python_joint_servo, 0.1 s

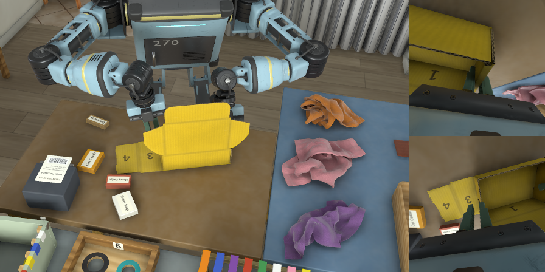R joints 117 35 -80 103 89 -89 65, 518 -116 98, 4 15 -99, -4 99 15, 13. L joints 113 34 -90 116 53 -87 86, 533 115 39, 48 2 -88, -4 100 0, 9. Torso joints 344. Camera 1501 -100 1033, -71 10 -70, 12 99 2
right.servo_j([2.044, 0.606, -1.389, 1.791, 1.562, -1.561, 1.141])
right.gripper.move(0.013)
left.servo_j([1.969, 0.588, -1.570, 2.032, 0.923, -1.513, 1.505])
left.gripper.move(0.009)
torso.move(0.344)

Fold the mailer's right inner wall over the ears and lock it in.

right.servo_j([2.067, 0.686, -1.400, 1.806, 1.586, -1.580, 1.080])
right.gripper.move(0.040)
left.servo_j([1.971, 0.587, -1.569, 2.033, 0.923, -1.515, 1.506])
left.gripper.move(0.008)
torso.move(0.343)
